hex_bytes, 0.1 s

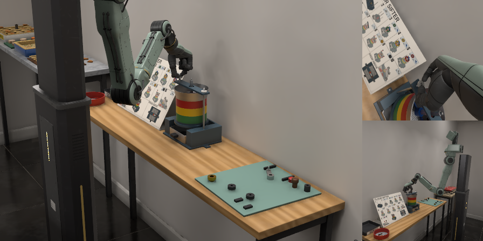R -2 715 2469, 13 99 -10, 55 1 83, 7, tips 23 37 129, 24 72 131, 8 54 76, -14 51 67. Base. Camera 966, 0 35 94, 100 0 0

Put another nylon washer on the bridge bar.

80480081A800800800FFF800800800800800800800800800800800800800800800
